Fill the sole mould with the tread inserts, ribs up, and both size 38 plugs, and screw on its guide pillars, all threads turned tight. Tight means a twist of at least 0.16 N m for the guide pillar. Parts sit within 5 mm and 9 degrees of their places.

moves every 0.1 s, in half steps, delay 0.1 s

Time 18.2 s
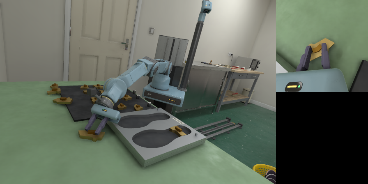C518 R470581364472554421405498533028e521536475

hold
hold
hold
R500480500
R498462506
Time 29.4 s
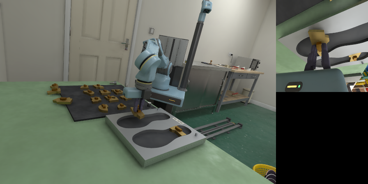C518 R514572399500600500588500548013e524510480

R522506489500486500500
R508502496500496500500
hold
hold
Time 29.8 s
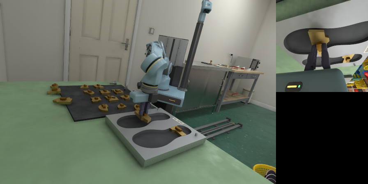C518 R518574397500600500583500556013e528513477

hold
R498502500
R498506498500500502500
R498508498
R500508500
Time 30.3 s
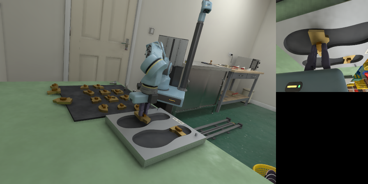C518 R518574397499600500583500556013e528514477

R500508500
R500508500
R500508500
R500508502
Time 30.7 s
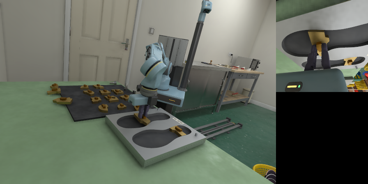C518 R518577396499600500583501556013e528515477

R500508500
R500506500
hold
hold
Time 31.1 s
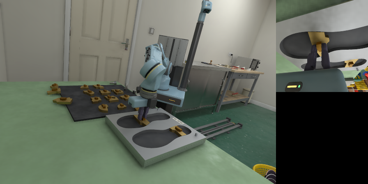C518 R518579397499600500583501556013e528515476

R500502500500500500510
R500502500500500500507
hold
hold
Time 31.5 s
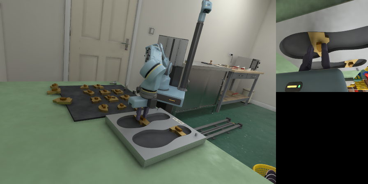C518 R518579397499600500583501556021e528515476

hold
R502500502
R502492502
R502478502
R494468518500508500500e481468520
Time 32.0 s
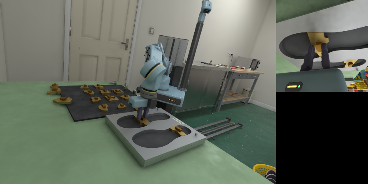C518 R518578397499600500583501556020e528515477

R481468548500524500500
R468470571500538500515
R464478585500546500500
R458486593500550498500
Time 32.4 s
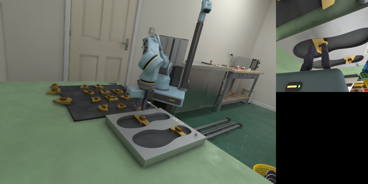C518 R514572406499600500591501542023e521502485

R455492597500552498500
R455494597500552500500
R457496597502552500500
R457498595502552500500
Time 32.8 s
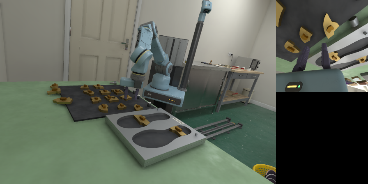C518 R505570427499600500600501504035e513486501

R455500597500552500500
R455500597500552498500
R455502597500552498500
R455506595502552500500
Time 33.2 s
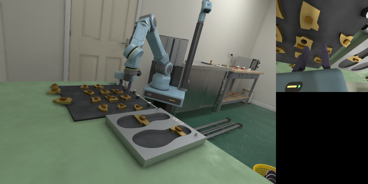C518 R496570445500600500595500470035e510475515

R453506597502554500500e493472554
R458508587500548500500
R468512567500536500500
R481512544500522500500
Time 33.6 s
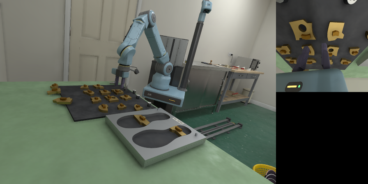C518 R486571469500600500573500432035e509468527

R492508518502510500500
R496502506
R500500498500500500500
hold
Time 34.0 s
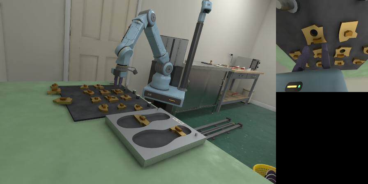C518 R483573474500600500565500424035e509467529

hold
hold
R502518500
R502536500
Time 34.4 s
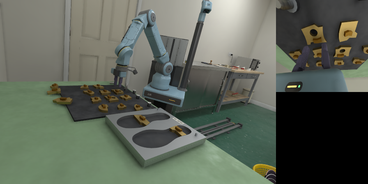C518 R483573474500600500565500424035e509467529

R500538500
R500526500
R500516502
R500508502
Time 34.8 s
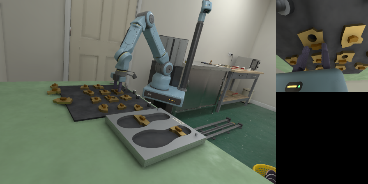C518 R483580474500600500565500424035e506470526

hold
R498502500
R498500500500500500465
R500500500
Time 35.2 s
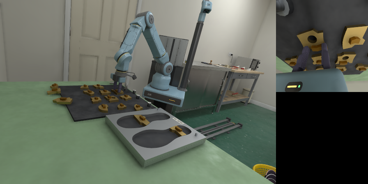C518 R483581474500600500565500424035e506471526

hold
hold
hold
hold
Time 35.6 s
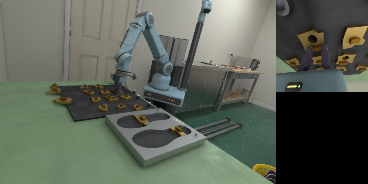C518 R483581474500600500565500424026e506471526

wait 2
R500486500
R504470494
R521460463500502500500
R540460429502504500500
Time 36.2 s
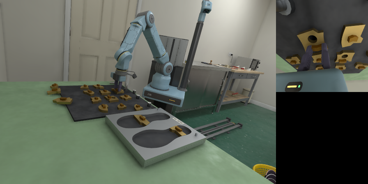C518 R483578474500600500565500424025e507469527

R552470407502504500500
R555480405500504500500
R555490405e517526444
R555492403500504500500
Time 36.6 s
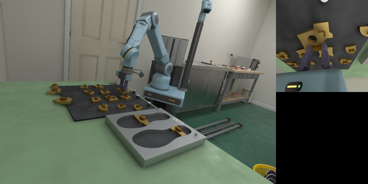C518 R493572456500600500563500422025e514471517

R555496401500504500500
R557496403500504500500
R555498403498504500500
R555498403498504500500
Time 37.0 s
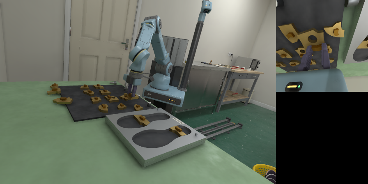C518 R504571438500600500561500421025e519478504

R555500403500504500500
R555502405500504500500
R552506409500504500500
R548506413
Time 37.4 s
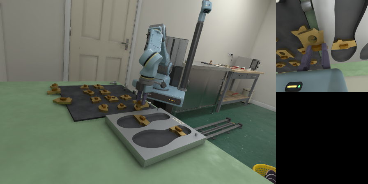C518 R517571414500600500559500419025e527490489

R540510429498502500500
R529512449
R513506472500502500500
hold
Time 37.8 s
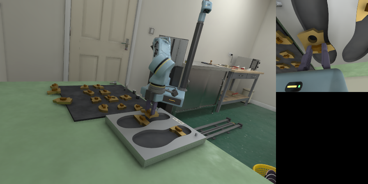C518 R526573398500600499557500418025e535506478

hold
R500496502
hold
R500500500
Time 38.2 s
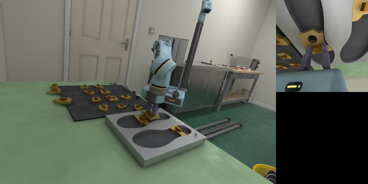C518 R527574397500600500557500418025e536508476

R500506498500500502500
R500508498
R500508500
R500508502
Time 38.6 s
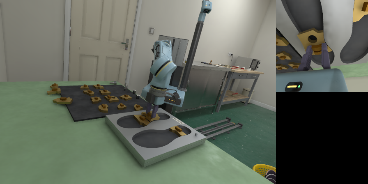C518 R527575396499600500557500418025e537508476

R500508502
R500506500
R500506500
R500508500
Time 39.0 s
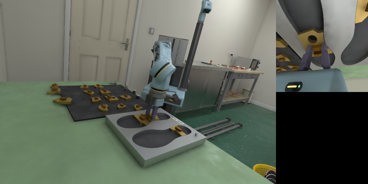C518 R527577397499600500557500418025e536509476

R500508500
hold
hold
R500500500500500500510
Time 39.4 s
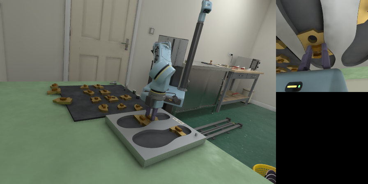C518 R527579397499600500557500418025e536510476

R500500500500500500507
hold
hold
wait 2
R502500498
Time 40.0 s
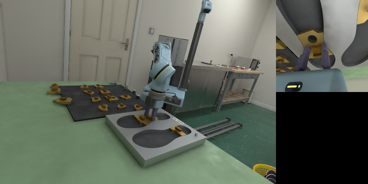C518 R527578397499600500557500418033e536510476

R502488498
R502474500
R508466518504482496500
R517468540508460490494
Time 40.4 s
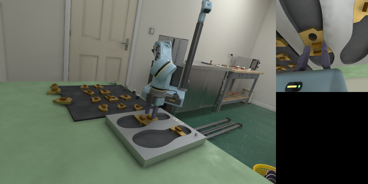C518 R527576396499600500557500418033e537509476

R517474554512450488500e475456529
R512482562512448488500
R506490566514446488500
R502490568516444490500
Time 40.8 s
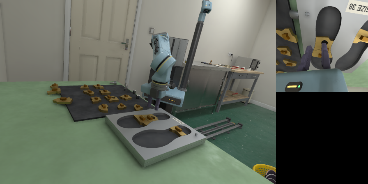C518 R530570409506599510584500446027e532500482

R494494568518444494500
R488496570518446494500
R480494569518446496500
R474496565518446498500
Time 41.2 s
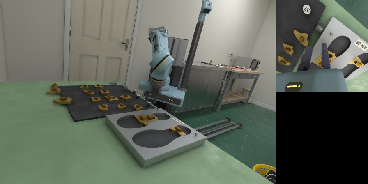C518 R529569422504597524598500480027e529492487

R468496563518446500500
R462498559518446502500
R457498555518444504500
R453498549518446506500
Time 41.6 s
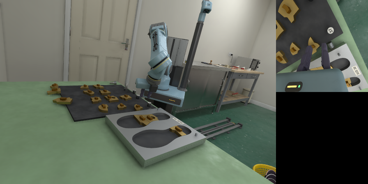C518 R522568436492593536598500521027e528487492

R449498543516446508500e496482518
R447500535514446510500e496482518
R445500527514446510500
R443498519514446512500
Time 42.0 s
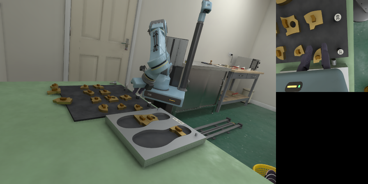C518 R510568447468586539578500563027e527482496

R444500511512446514500
R446500505510444516500
R448500495508446516500
R450500489508446518500
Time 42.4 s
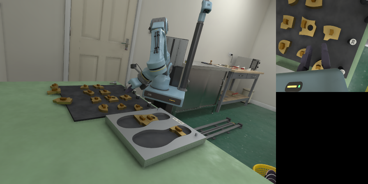C518 R498568449445578528546500589027e528479498

R458502481506446518500e498492508
R465502473504444518500
R469502467500444518500
R477502463500446518500
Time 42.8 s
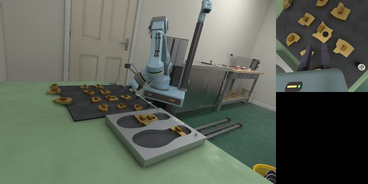C518 R490568445429570508511500599027e528477500

R487502462497446520500
R495504458496446518500e498500502
R507506456494444518500e492502502
R513506456492446516500
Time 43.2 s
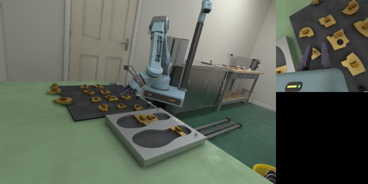C518 R486569435424559473466500594027e528476501

R519508462492456512500
R515508474492468510500
R508506486496482506500
R502502494
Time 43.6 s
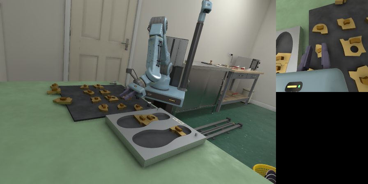C518 R490571428431550448440500580027e527477500

hold
hold
R500518504
R502536506
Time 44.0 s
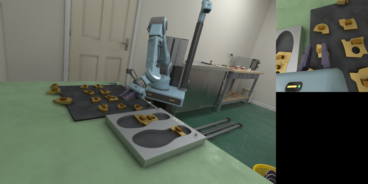C518 R490571428431550447439500579027e526478500

R502538502
R500526500
R500518500
R500510498
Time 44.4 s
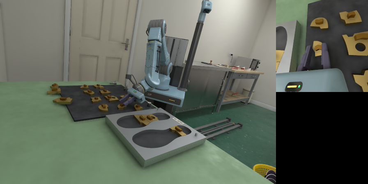C518 R490578428431550447439500579027e525482497

hold
R500500500
R500500502500500500473
R500500500
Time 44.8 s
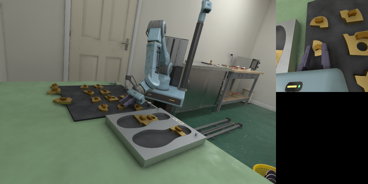C518 R490579428431550447439500579027e525483496

hold
hold
hold
hold
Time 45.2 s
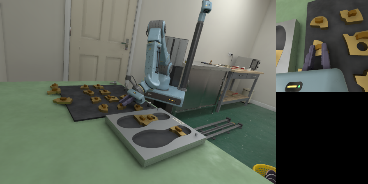C518 R490579428431550447439500579017e525483496

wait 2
R500488500
R502474496
R511460468500502500500
R520458436
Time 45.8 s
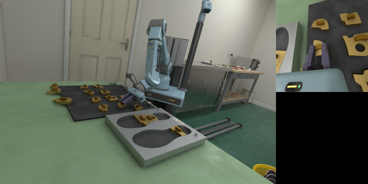C518 R490576428431550447439500579017e526481497

R528468415500502500500e525516475
R528480409e521532465
R531490405498502500500e523542457
R531492405498502500500e525548455
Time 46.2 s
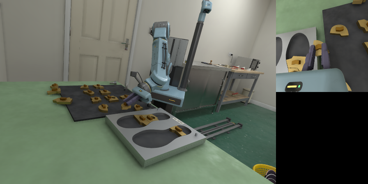C518 R496569409430550449441500580017e531484492

R531496405e525556453
R530498407500502500500e525562453
R531500405e527572451
R530502407498502500500e529580451
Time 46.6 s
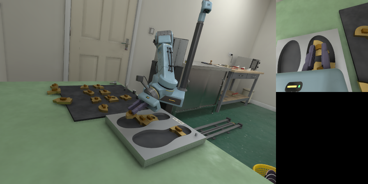C518 R503569388430550450442500582017e537496482

R526504417
R520504429
R518508436
R515510446500502502500
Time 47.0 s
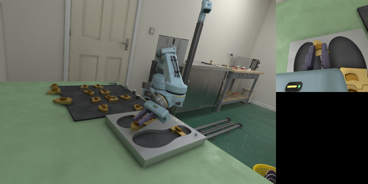C518 R509570370429550450443501582017e543513473

R511512462
R507508480
R500500494498500500500
hold
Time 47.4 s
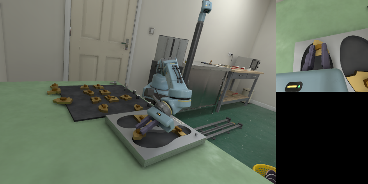C518 R511572363429550451443500582017e548529468

hold
R500500500
R502504498500500502500
R502508498
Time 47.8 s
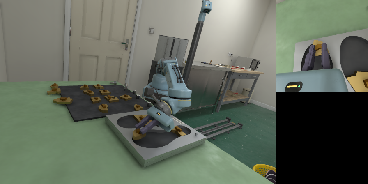C518 R511572363429550451443501582017e548529468

R502510498
R498508500
R500508500
R500508500
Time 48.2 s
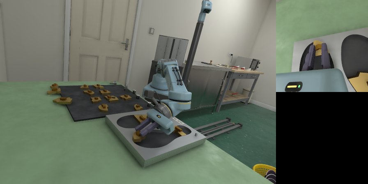C518 R511574363428549451443500582017e549531468

R500508500
R500508500
R500508500
R500508500
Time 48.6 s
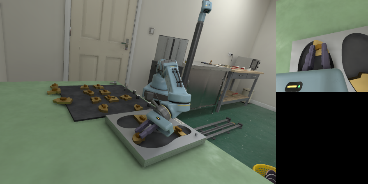C518 R511576363428549451443500582017e549533467

hold
hold
R500502500502500500510
R500502500500500500507
hold
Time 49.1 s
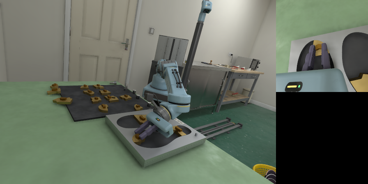C518 R511577363428549451443500582018e549534467

hold
hold
R500500502
R498496502
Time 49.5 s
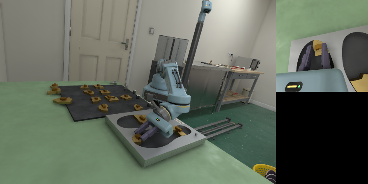C518 R511577363428549451443500582024e549534467

R498482502
R492472510502504500500
R463470541502518498500
R434478570502534496503
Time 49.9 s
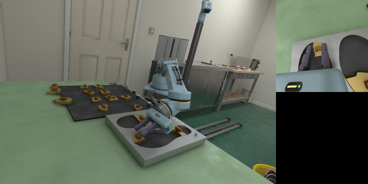C518 R509573365427550453446500584024e548530468

R424484588502542496500e464448515
R430494592502544496500e464458515
R431494598502546494500
R435494600502548494500
